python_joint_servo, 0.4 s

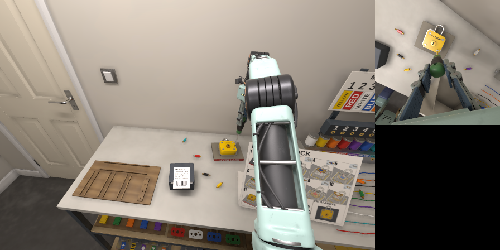R joints -5 54 -20 49 17 79 -58, 686 -35 272, 0 1 -100, 74 -67 0, 31. Torso joints 447. Base. Camera 4 146 774, 77 10 -63, 13 -99 0
arm.servo_j([-0.089, 0.944, -0.348, 0.857, 0.290, 1.378, -1.015])
arm.gripper.move(0.031)
torso.move(0.447)
base.move(0.000, 0.000, 0.000)

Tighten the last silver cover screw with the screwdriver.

arm.servo_j([-0.024, 0.927, -0.184, 0.863, 0.153, 1.359, -1.851])
arm.gripper.move(0.000)
